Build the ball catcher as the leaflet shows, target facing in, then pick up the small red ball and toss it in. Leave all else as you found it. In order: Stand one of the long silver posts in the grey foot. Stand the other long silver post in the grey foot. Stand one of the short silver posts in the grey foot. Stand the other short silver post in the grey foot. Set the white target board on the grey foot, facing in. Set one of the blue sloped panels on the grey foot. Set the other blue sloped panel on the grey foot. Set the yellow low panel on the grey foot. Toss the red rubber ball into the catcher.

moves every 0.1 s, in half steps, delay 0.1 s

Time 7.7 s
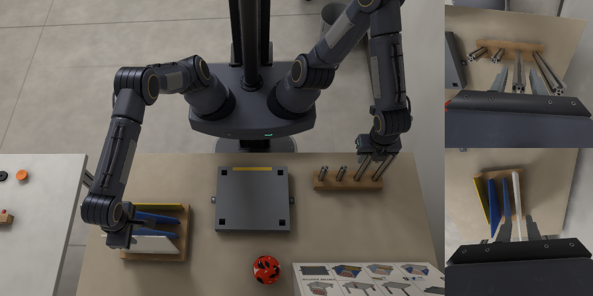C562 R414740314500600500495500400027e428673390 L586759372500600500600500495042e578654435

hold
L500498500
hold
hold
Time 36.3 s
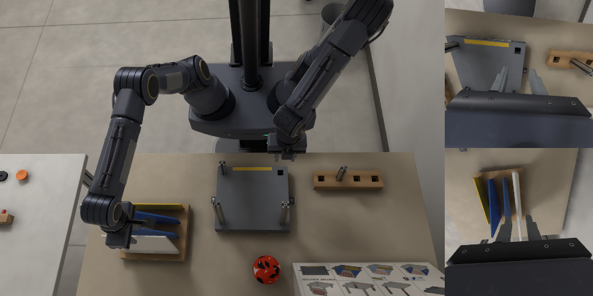C562 R413740314500600500495500400027e428673391 L528762376499600500600501496040e570654421

L608506491
L607506492499500498503
L606506491
L606506491
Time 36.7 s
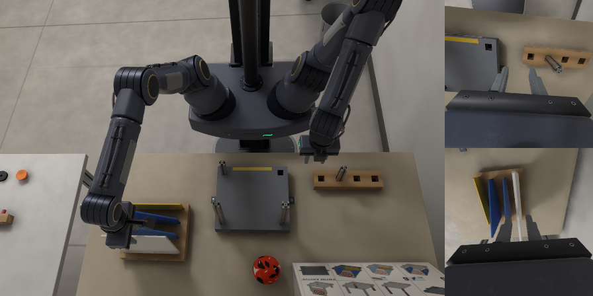C562 R413740314500600500495500400027e428673390 L552764374499600500600501496043e576654429

L603506491500500500500
L594510493
L560522496
L527532498
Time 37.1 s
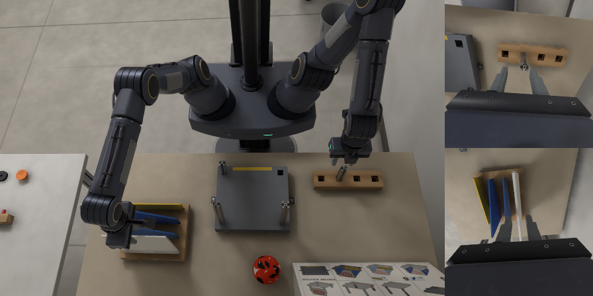C562 R413740314500600500495500400027e428673390 L570767373499600500600501496043e577655430

L507524499
L501508502
hold
hold
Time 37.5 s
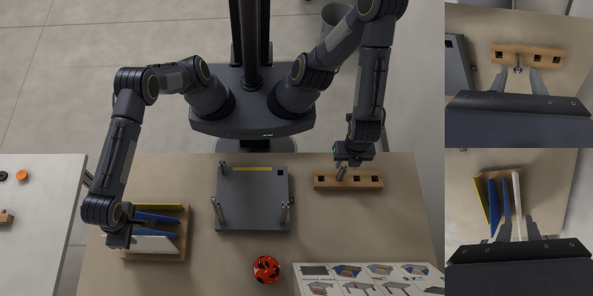C562 R413740314500600500495500400027e428673391 L572770373499600500600501496043e577655427

hold
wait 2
L498500501
hold
hold
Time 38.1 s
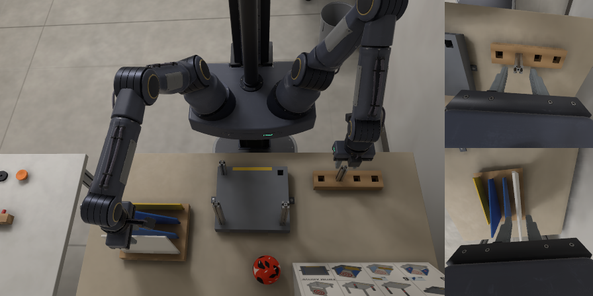C562 R413740314500600500495500400027e428673391 L571770372499600500600501496043e577655427

L498498501
hold
L498510501
L498532501
L500546503
L500552503
